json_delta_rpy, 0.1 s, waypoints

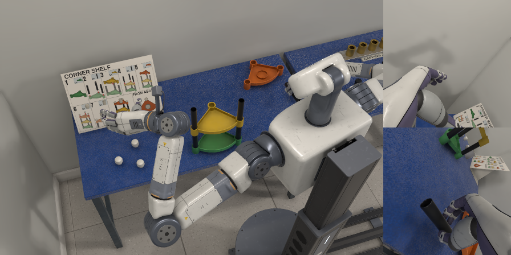R 483 -368 60, 36 -4 -93, 19 98 3, 18, tips 15 30 124, 24 65 125, 6 63 125, -10 40 62, -21 40 56. L 394 500 617, 89 -9 -45, -11 -99 -3, 96, tips 15 12 123, 21 -106 124, 4 -106 125, -13 -107 122, -28 -104 102. Base. Camera -434 703 1632, 51 -28 -81, -52 -86 -3

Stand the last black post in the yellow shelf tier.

{"right": {"position": {"x": 4.2, "y": 57.6, "z": 54.4}, "rotation": {"roll": 8.3, "pitch": 10.1, "yaw": -6.5}, "grip": 0.04, "thumb": {"thumb_x": 1.8, "thumb_y": 19.6, "thumb_z": -6.6}, "index": {"index_x": -1.3, "index_y": -9.7, "index_z": -2.9}, "middle": {"middle_x": -0.5, "middle_y": -10.3, "middle_z": -4.1}, "ring": {"ring_x": 0.0, "ring_y": 0.0, "ring_z": -2.7}, "little": {"little_x": 0.0, "little_y": -0.1, "little_z": -1.9}}, "left": {"position": {"x": 0.4, "y": 0.4, "z": -0.6}}, "base": {"forward": -0.2, "left": -0.6, "turn_left": 0.0}}
